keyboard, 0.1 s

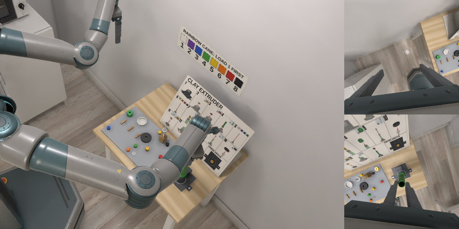R 230 1232 646, 0 100 0, 23 0 -97, 27. L -152 1123 1270, 0 100 0, 52 0 -85, 128. Base. Camera 1434, 11 81 58, 99 -13 0

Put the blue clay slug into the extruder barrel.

R> a2 r7 w1 z2
